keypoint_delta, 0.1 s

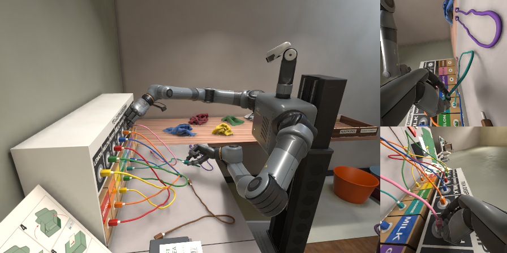R -291 309 912, -66 74 -12, -2 -18 -98, 1, tips 16 35 122, 25 59 124, 6 45 63, -14 43 56. L -3 477 856, -86 44 -28, 44 32 -84, 1, tips 16 -34 123, 25 -60 124, 6 -45 64, -14 -43 56. Base. Camera 567, 0 33 94, 100 -1 0

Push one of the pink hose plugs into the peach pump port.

R501501499498498499498499508t503522492i498478490m500500500r500500500 L499500500499499504503502496t504484495i498517493m500500500r500500500
